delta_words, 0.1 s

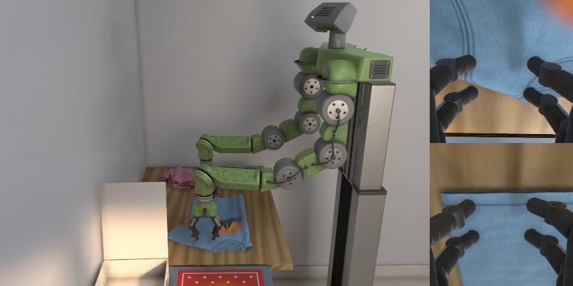R -45 869 1736, 0 100 0, 100 0 1, 50, tips 18 -33 147, 18 33 147, -18 33 147, -18 -33 147. L -44 868 1377, 0 100 0, 100 0 0, 50, tips 19 33 146, 18 -33 147, -18 -33 146, -18 33 146. Base. Camera 910, 0 33 94, 100 1 0

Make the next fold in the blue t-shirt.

R down 2 near 1 close 1t500501500i500500500m500500500r500500500 L down 1 away 1 open 1t500500500i500500500m500500500r500500500 B500500500
